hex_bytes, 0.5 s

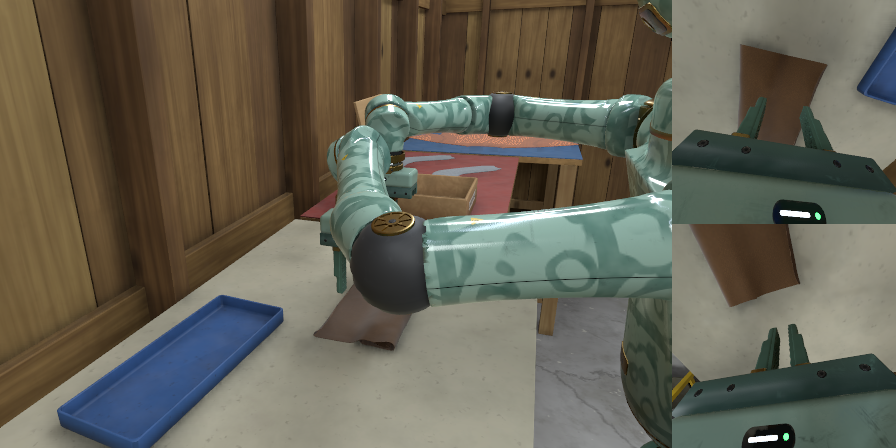R 87 332 894, -1 100 0, -92 -1 39, 14. L 29 358 702, 0 100 0, -93 -1 36, 48. Base. Camera 423, -1 34 94, 100 2 0

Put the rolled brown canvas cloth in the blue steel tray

2CE3E664E800800800DF964B5C57DD80C7E8801685800800800
